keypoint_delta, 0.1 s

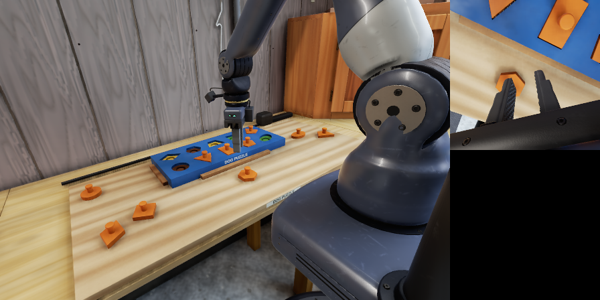R 21 274 611, 0 100 0, 24 0 97, 28. Base. Camera 372, -3 42 91, 100 6 0

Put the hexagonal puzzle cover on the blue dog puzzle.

R516513465500500497503501496 B500500500
